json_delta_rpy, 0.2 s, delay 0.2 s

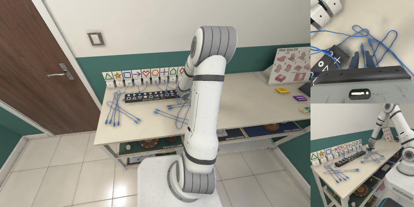R 585 -163 53, 46 -44 -77, -70 -72 -1, 19. Base. Camera 1 143 687, 64 -6 -76, -9 -100 0

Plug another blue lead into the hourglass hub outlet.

{}
